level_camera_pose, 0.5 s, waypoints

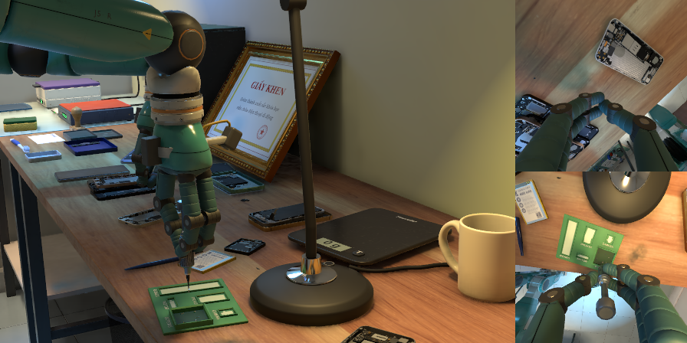R -94 288 804, 0 100 1, 62 0 -79, 4, tips 0 -11 144, 12 11 146, -12 11 146. L -223 342 1312, -20 95 -24, -34 -30 -89, 0, tips 0 5 145, 12 -3 147, -12 -5 146. Base. Camera 391, -1 25 97, 100 2 0
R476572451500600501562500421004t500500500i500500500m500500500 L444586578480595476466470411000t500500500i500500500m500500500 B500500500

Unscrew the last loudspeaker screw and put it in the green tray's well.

R477576450500600500560500420000t500520489i500483492m500483492 Lt500498500i500502499m500501499
